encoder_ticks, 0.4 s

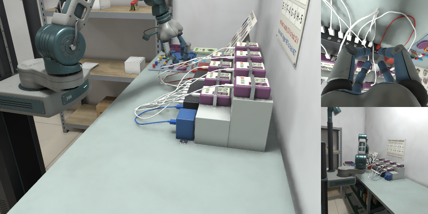R joints 23 -89 25 94 20 41 -20, 492 341 952, 35 17 -92, 27 92 27, 35, tips 0 -27 157, 27 0 158, 0 27 157, -27 0 157. Torso joints 569. Base. Camera 743 -795 1276, -26 86 -44, 96 28 -1
2312,1032,2336,3123,2270,2510,1817,35,0,-27,157,27,0,158,0,27,157,-27,0,157,569,0,0,2048

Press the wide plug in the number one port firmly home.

2317,1031,2360,3138,2257,2473,1830,35,0,-27,157,27,0,157,0,27,157,-27,0,157,569,0,0,2048
